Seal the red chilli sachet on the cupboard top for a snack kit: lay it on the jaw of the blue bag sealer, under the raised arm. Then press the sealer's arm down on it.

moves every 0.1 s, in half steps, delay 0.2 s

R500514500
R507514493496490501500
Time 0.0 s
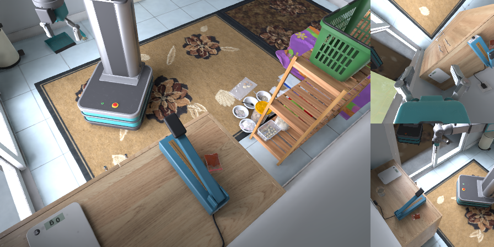C556 R421606391499600500599501486070e415559415

R518514479493476504500
R532512465489462509500
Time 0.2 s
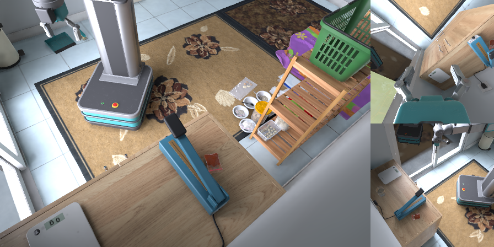C556 R421606391499600500599501487070e415559415

R542512455483450511500
R552508447480438514500
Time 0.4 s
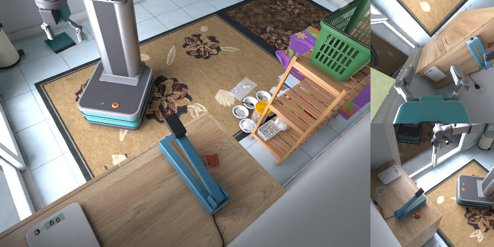C556 R424606388497600496600503499070e417559414

R562506440477430520500
R572502439477426523500
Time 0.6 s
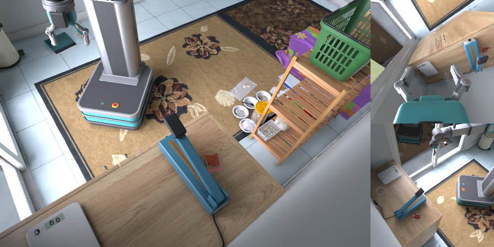C556 R429606383494599489598508519070e423559412

R576500440479424527500
R578498445479426530500
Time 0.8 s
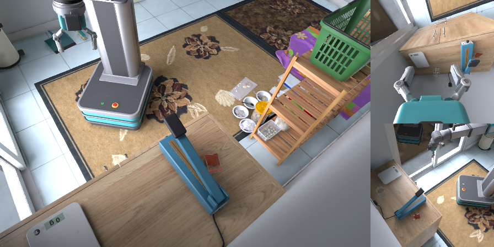C556 R436605376491597478588518544070e430559410

R580494447479426530500
R585494452479426533500
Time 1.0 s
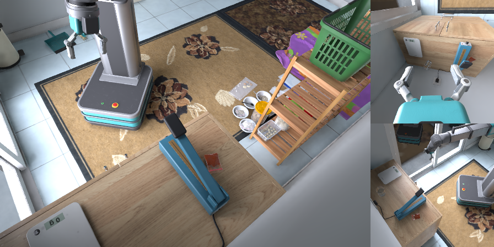C556 R445604369488594468569531565070e438559408

R587492454480428537500
R592488456482430538500
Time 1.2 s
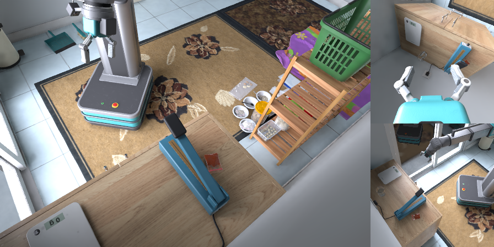C556 R454601363488590458544543579070e447559406

R596486460480430540500
R597484464479432541500
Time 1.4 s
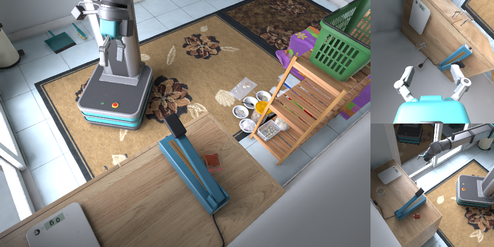C556 R464599358488585448515553583070e456560405

R600484470478434543500
R605484474478434545500
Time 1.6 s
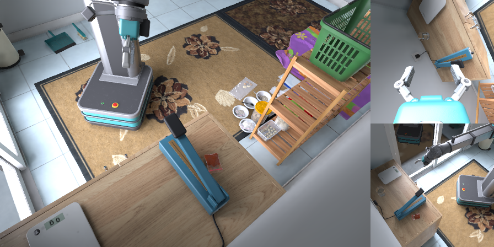C556 R474596354490579440484559579070e464559404

R607482480476436550500
R610482485475438551500
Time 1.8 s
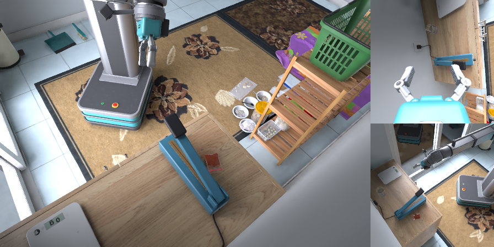C556 R486593350494572431456560567070e473559404

R613480488473440550500
R615480492473442550500
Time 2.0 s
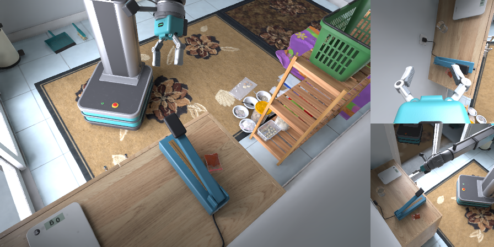C556 R498589348498565424430553548070e482559405

R615480498472444551500
R606482504475450548500
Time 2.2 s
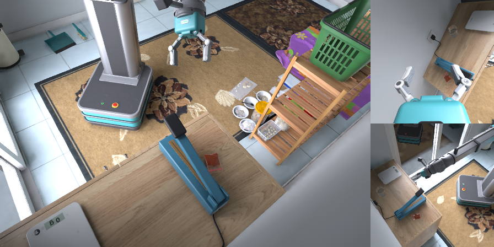C556 R510586347504558418413542525070e491559406

R591486505476460541500
R572492507480468531500
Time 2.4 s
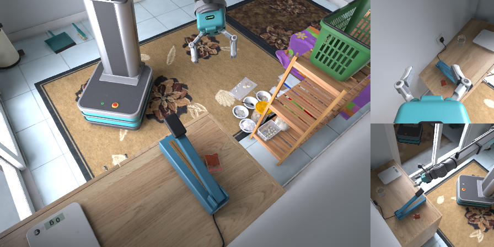C556 R523583347511551415403525503070e500559407

R552500507485478524500
R531504506489486514500
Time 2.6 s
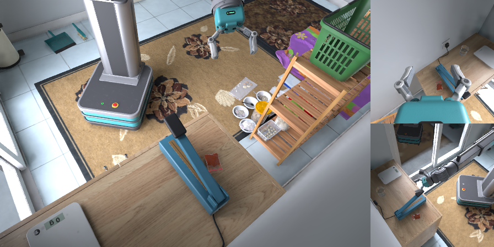C556 R532580347515546413401510488070e507559408

hold
hold
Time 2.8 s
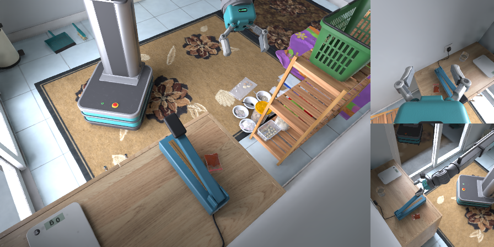C556 R538578348518543412402501480070e511559409

hold
hold
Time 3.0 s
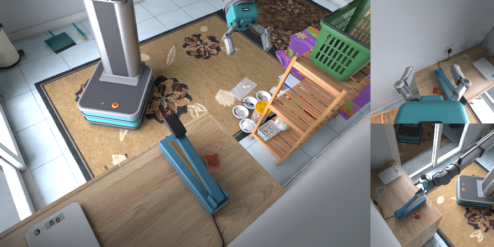C556 R538578348519542411402500479070e512559410

hold
R500514500
R500518500
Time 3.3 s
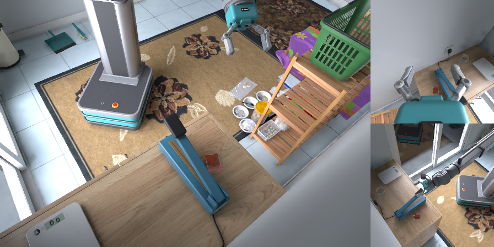C556 R538578348519542411402500479070e512559409

R500526500e500512500
R500536500e500522500
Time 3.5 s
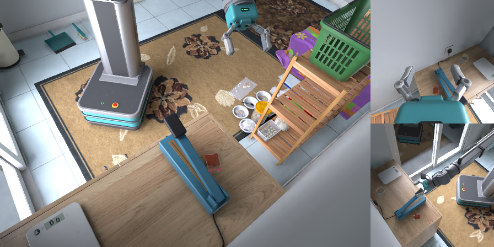C556 R538578348519542411402500479070e512559409

R500544500e500530500
R500552500e500536500
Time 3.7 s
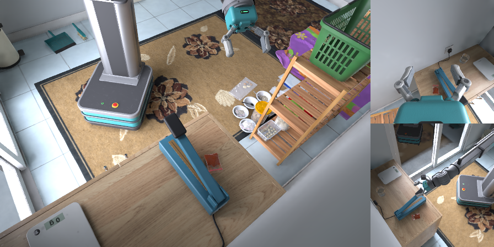C556 R538580348519542411402500479070e512561409

R500558500e500542500
R500564500e500544497
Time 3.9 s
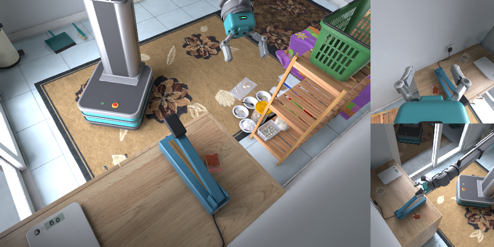C556 R538584348519542411402500479070e512564409

R500570500e500544497
R500570500e500544497
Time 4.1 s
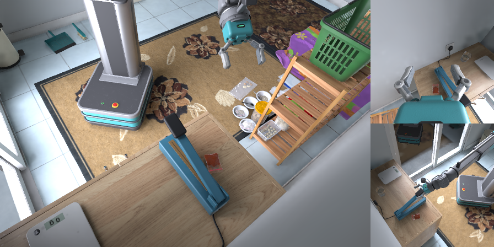C556 R538589348519542411402500479070e512569409

R499566501e500542497
R499564501e500542500
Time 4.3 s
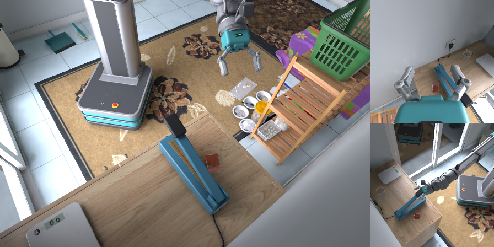C556 R538595348519544412402500479070e512574409

R500562500e500542500
R500562500e501544499
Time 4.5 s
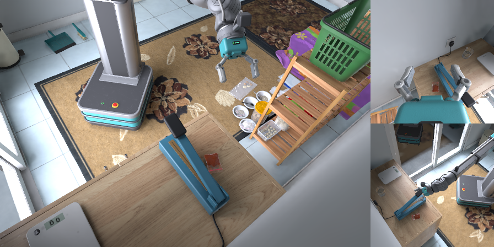C556 R538600348519544412402500479070e512579409

R500562500e500542500
R500562500e500544500
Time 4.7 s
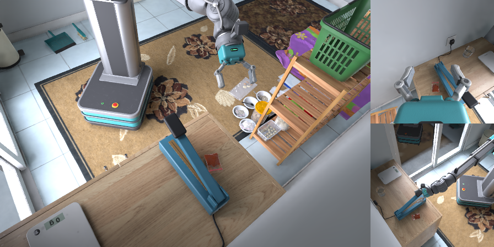C556 R538605348519544412402500479070e512584409

R500564500e501542499
R500564500e500544500
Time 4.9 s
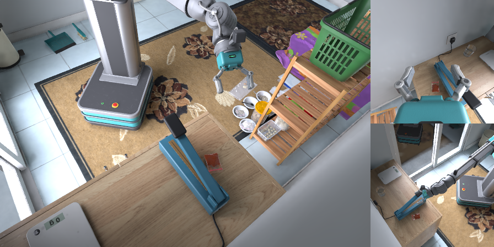C556 R538610348519544412402500479070e512589409

R500564500e500544500
R500562500e500544500
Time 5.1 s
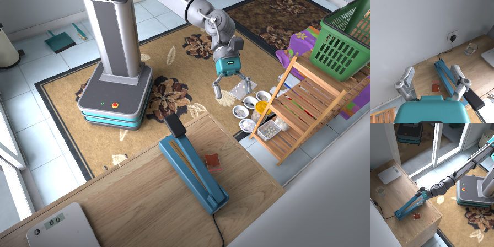C556 R538615348519544412402500479070e512594409

R500566500e500544500
R500564500e500544500
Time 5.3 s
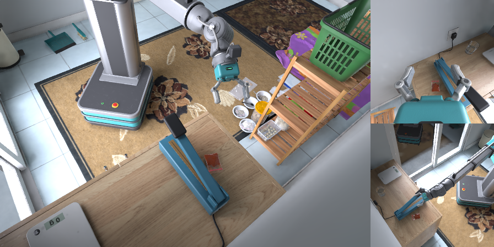C556 R538620348519544412402500479070e512599409

R500562500e500544500
R499564501e500544500
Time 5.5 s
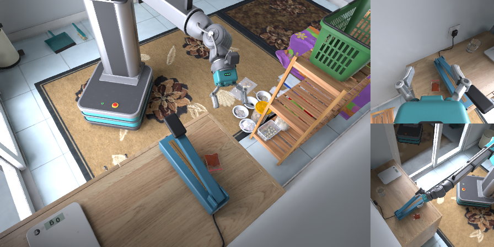C556 R538625348519544412402500479070e512604409

R499564501e500544500
R500562500e500544500
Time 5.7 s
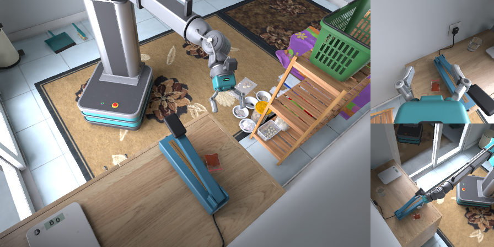C556 R538630348519544412402500479070e512609409

R500562500e501544499
R500564500e501544499
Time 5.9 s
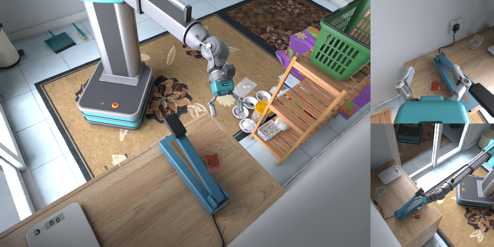C556 R538635348519544412402500479070e512614409

R500564500e501544499
R500562500e500542500
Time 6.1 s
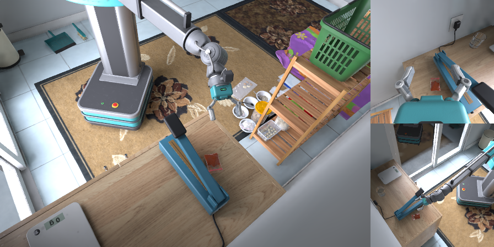C556 R538640348519544412402500479070e512619409

R500554500e500544503
R500546500e500538503
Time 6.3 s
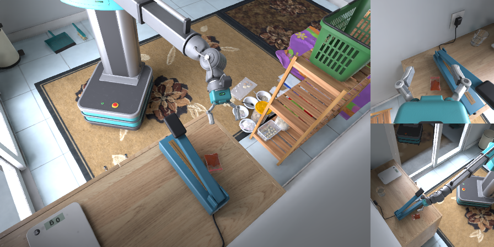C556 R538645348519544412402500479070e512624409

R500534500e499524501
R500522500e500510500
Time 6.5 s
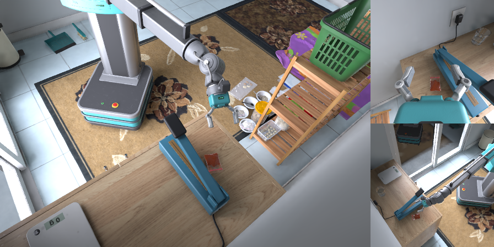C556 R538649348519542411402500479070e512629409

hold
hold
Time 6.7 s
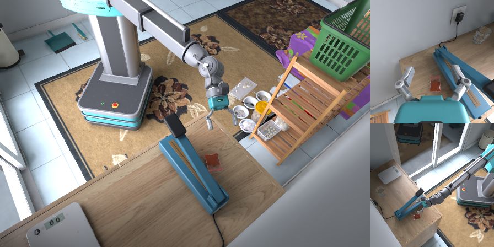C556 R538651348519542411402500479070e512632409

R499514501
R499520501
R500528500e500514500
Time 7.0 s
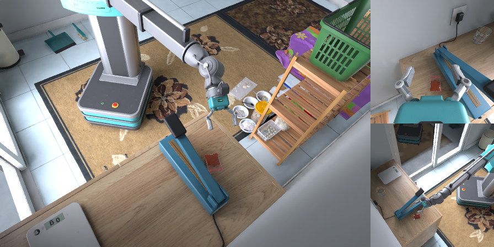C556 R538651348519542411402500479070e512632409

R501540499e501526499
R500550500e500536500
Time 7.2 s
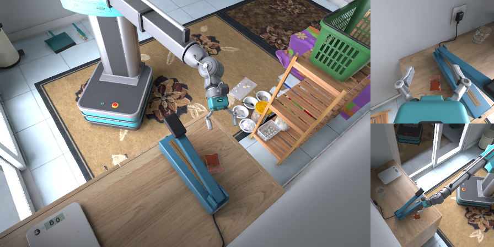C556 R538652348519542411402500479070e512632409

R500560500e500542500
R500568500e500544497
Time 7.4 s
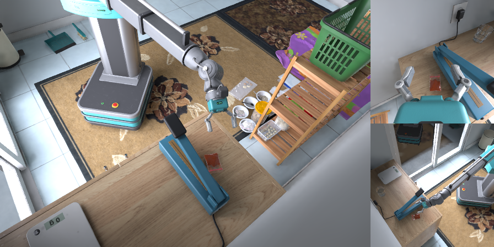C556 R538655348519542411402500479070e512635409

R500570500e500544497
R500568500e501544499
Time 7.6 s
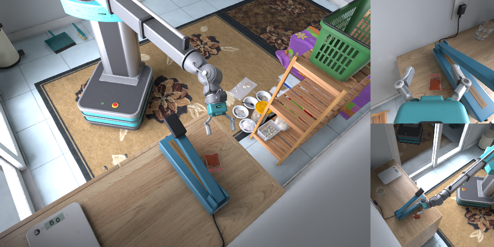C556 R538660348519543412402500479070e512640409

R500564500e500544500
R500562500e500544500
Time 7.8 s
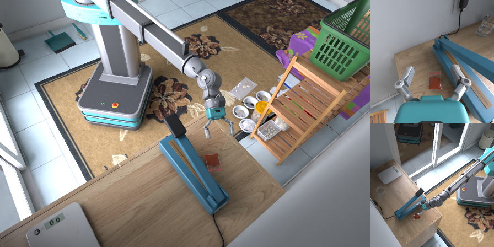C556 R538666348519544412402500479070e512645409

R499564501e500544500
R499564501e500544500
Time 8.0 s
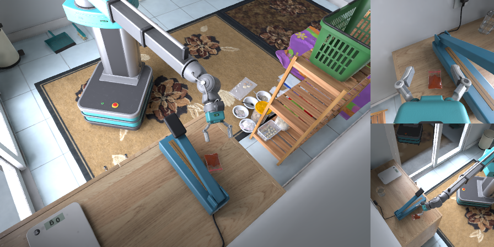C556 R538671348519544412402500479070e512650409

R500562500e500542500
R500564500e501542499
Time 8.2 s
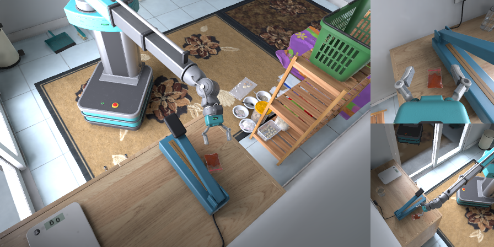C556 R538676348519544412402500479070e512655409

R500564500e501544499
R500564500e501544499
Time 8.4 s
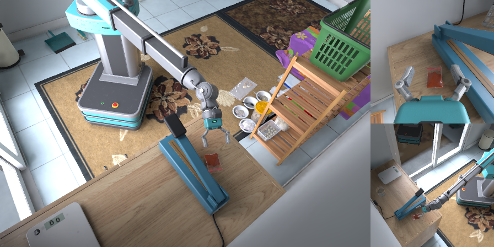C556 R538681348519544412402500479070e512660409

R500562500e501542499
R500562500e500542500
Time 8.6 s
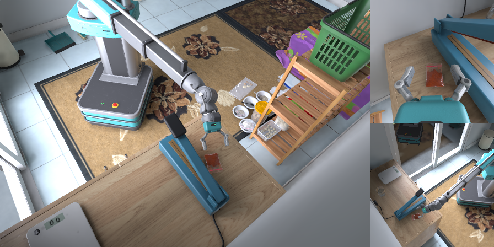C556 R538686348519544412402500479070e512665409

R500562500e500544500
R500556500e501542501
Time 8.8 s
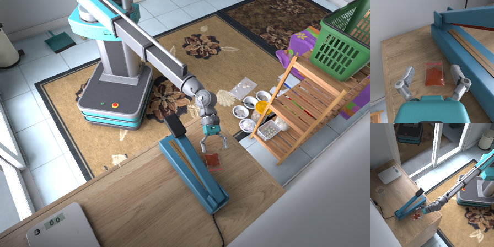C556 R538691348519544412402500479070e512670409

R500544500e500536503
R500532500e500520503
